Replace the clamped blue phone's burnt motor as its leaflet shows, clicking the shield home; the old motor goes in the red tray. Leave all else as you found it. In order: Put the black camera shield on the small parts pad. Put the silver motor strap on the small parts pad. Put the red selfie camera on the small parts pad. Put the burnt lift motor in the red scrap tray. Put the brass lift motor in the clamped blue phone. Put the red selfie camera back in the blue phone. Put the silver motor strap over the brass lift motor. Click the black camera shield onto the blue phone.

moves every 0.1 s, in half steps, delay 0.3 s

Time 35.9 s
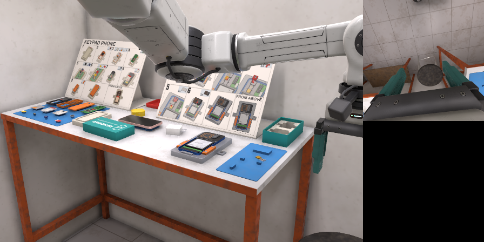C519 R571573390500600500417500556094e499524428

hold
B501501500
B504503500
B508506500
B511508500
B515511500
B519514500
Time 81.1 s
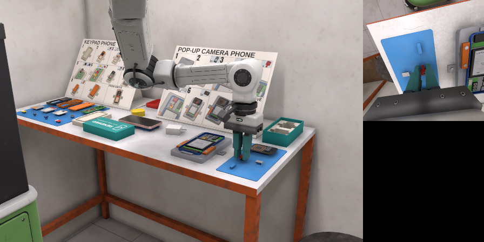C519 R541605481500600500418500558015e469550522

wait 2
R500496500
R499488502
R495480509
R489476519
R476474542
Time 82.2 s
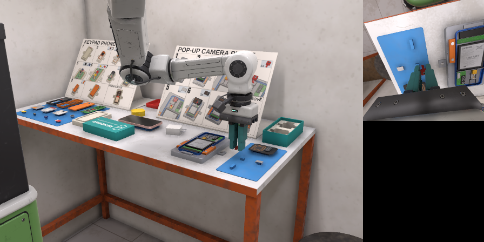C519 R538600488500600500418500558015e466547525

R456500582e436460513
R456508580
R459512572
R470514553
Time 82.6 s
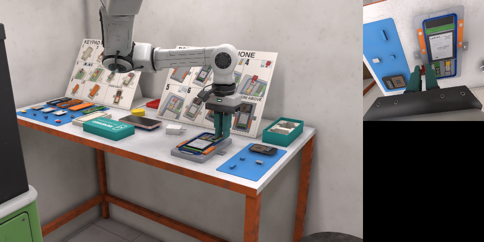C519 R529597505500600500418500558015e451539530

R482514532
R492510516
hold
hold
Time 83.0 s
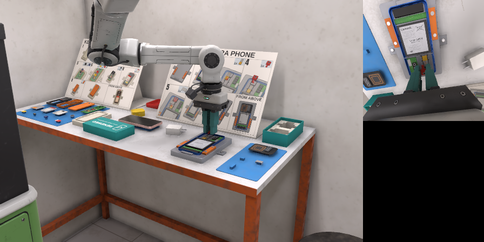C519 R522600518500600500418500558015e440533530

hold
R500504500
R500508500500498500500
R500508500
R500506500
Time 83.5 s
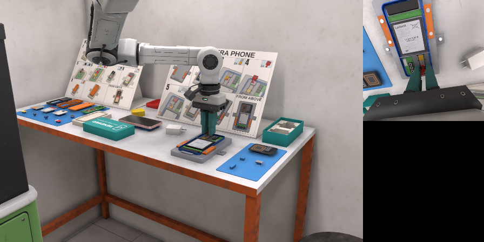C519 R521601520500600500418500558015e439533530

R500506500
hold
hold
R501502498
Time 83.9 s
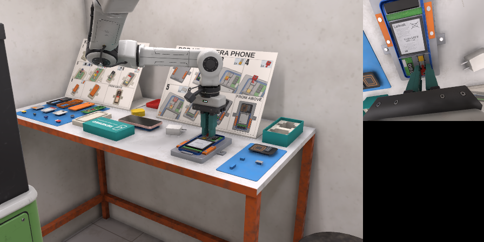C519 R521603520500600500418500557015e439534529

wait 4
R503502499500500500510
R503502499500500500506
hold
hold
R500502500
hold
R500496500
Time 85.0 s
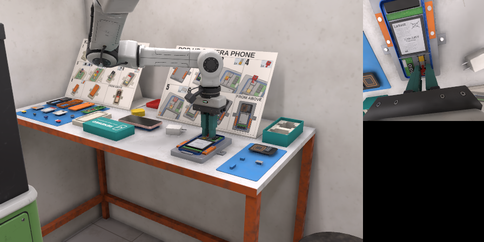C519 R521603520500600500418500557017e440534529

R500490500
R504484495
R511482487
R524482470500500500503
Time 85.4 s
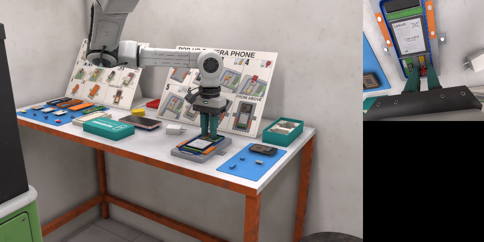C519 R521603520500600500418500557021e440534529

R540482448
R552486434e564522506
R556490429
R556494427
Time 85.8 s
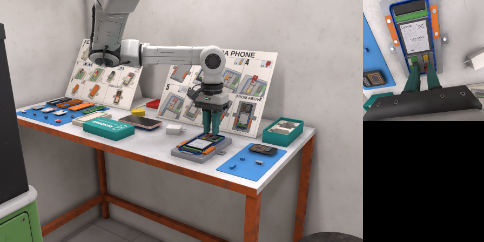C519 R524600517500600500418500557021e442534530

R556498427
R556502427
R558506427
R556512429e580526478
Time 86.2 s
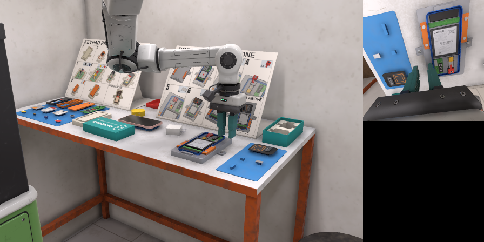C519 R535597502500600500418500557024e457540530

R553518430
R544522443
R529522461
R515514482
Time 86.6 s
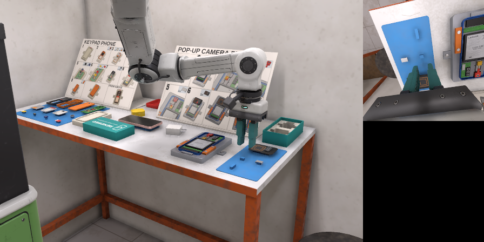C519 R547599486500600500418500557024e474547525

R506506494
hold
hold
hold
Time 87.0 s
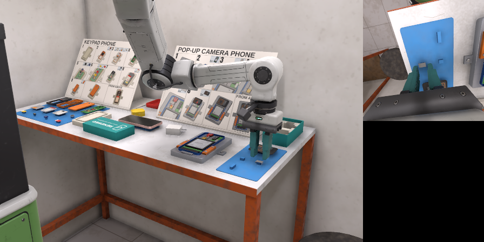C519 R553603477500600500418500557024e483551520

R500506500
R500512500
R498512499
R498510499
R500506500
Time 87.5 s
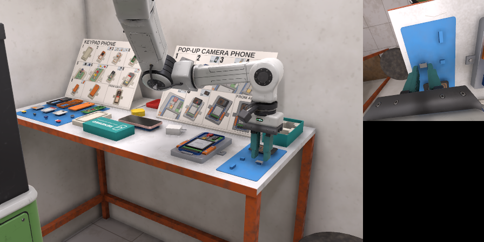C519 R554604477500600500418500557024e483551520

R500504500
hold
hold
R500498500500500500476
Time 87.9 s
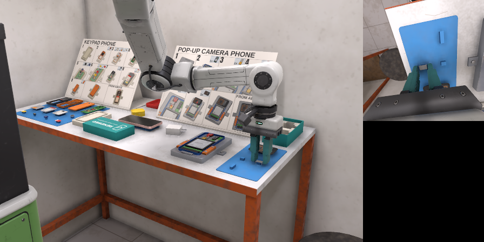C519 R554606477500600500418500557024e482552520

hold
hold
R500500500
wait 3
R500502500
